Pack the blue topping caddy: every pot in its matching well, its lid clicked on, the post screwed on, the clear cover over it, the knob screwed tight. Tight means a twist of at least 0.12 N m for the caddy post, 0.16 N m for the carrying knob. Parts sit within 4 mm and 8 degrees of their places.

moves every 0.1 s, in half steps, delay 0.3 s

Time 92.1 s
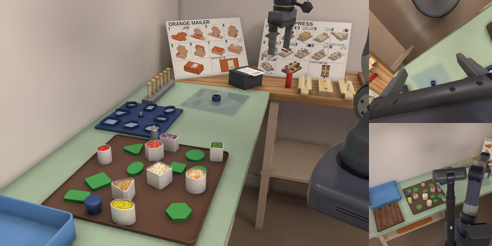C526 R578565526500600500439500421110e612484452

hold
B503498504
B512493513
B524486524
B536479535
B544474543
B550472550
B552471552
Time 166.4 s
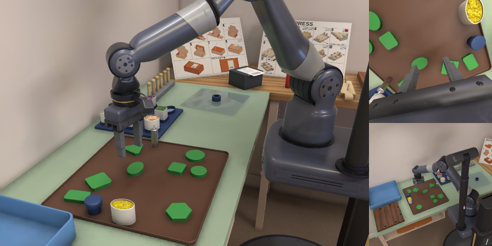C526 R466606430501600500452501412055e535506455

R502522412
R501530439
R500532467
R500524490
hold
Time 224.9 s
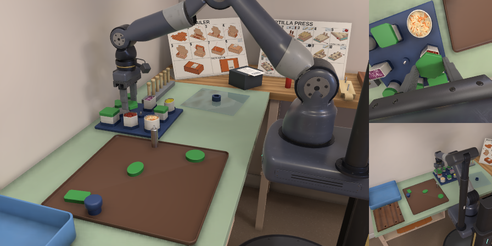C526 R453610514501600500469500405053e526514494

R502512502500502502500
R500528502
R500534500
R502532500
R502524500500500500500
R502516502
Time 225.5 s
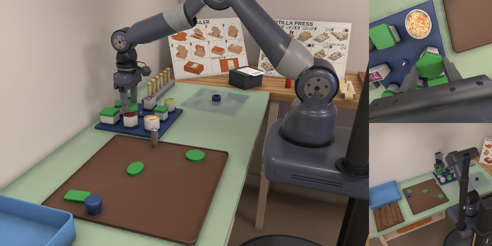C526 R453613514500600500468500405053e525515494

R502508502
hold
R502500500
hold
hold
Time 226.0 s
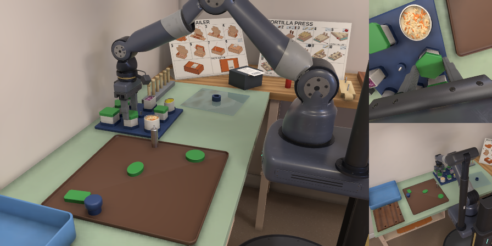C526 R453619514501600500468500405053e523518495

R502504500
R502510500
R502514500
R502516500
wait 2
R502508500
R502502500
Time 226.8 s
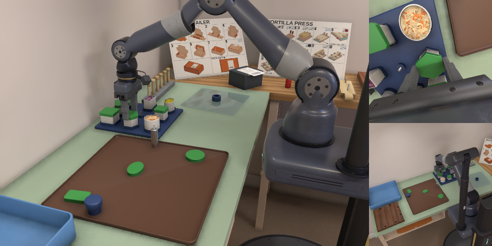C526 R453619514500600500468500405053e523518495

R502500500
hold
hold
R502500500500500500510
hold
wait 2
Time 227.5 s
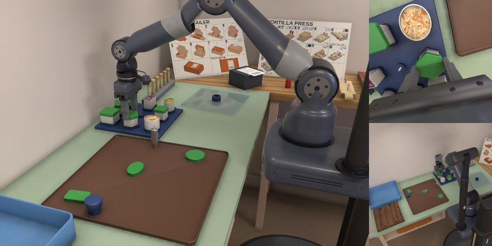C526 R453619514500600500468500405053e523518495

R502490500
R502474500
R508458497500494500500
R518446489500484500500
R535446471500474500500
